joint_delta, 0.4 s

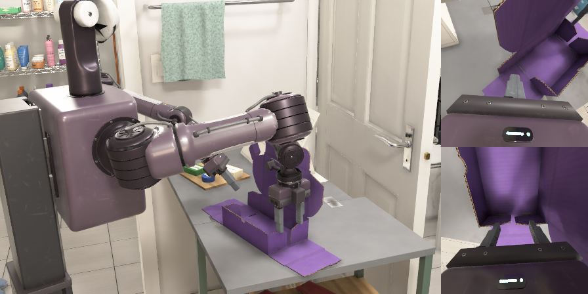R joints 101 22 -116 84 -69 12 58, 531 -110 75, 2 0 -100, 100 7 2, 63. L joints 93 64 -113 109 -31 -3 90, 538 172 87, 43 -47 -77, -68 -73 6, 0. Torso joints 719. Base. Camera -248 -1076 716, 48 82 -32, 85 -52 -4

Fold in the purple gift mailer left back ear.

R485491491480507506490502 L417454498360629537413500 T499 B500500500
